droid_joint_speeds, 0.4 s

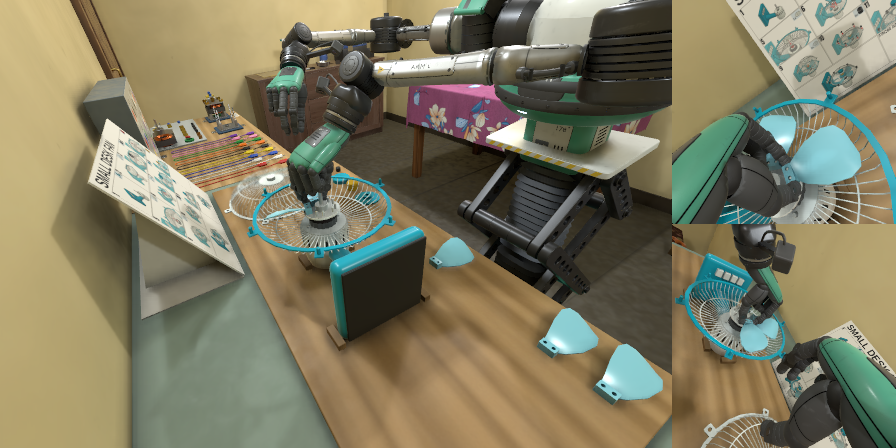R joints 89 80 -79 99 122 -52 -43, 524 -304 1033, 16 20 -97, 61 75 26, 56, tips 16 11 125, 24 82 126, 6 82 125, -10 41 66, -21 39 60. L joints 98 4 -96 73 57 -73 80, 587 -101 963, 1 -5 -100, -100 -5 -1, 10, tips 15 -28 125, 15 -61 126, 6 -45 63, -10 -43 56, -22 -42 51. Torso joints 258. Base. Camera 773 372 1246, -36 -74 -57, -87 48 -9

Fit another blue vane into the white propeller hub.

[0.00, 0.00, 0.00, 0.00, 0.00, 0.00, 0.00, 0.42, 0.000, 0.000, 0.000, 0.000, 0.000, 0.000, 0.000, 0.000, 0.000, 0.000, 0.000, 0.000, 0.000, 0.000, 0.000, 0.00, -0.01, 0.00, -0.01, 0.00, 0.00, 0.00, 0.84, 0.000, 0.010, 0.001, 0.000, -0.014, 0.000, 0.000, 0.000, 0.000, 0.000, 0.000, 0.000, 0.000, 0.000, 0.000, 0.000, 0.000, 0.000, 0.000]
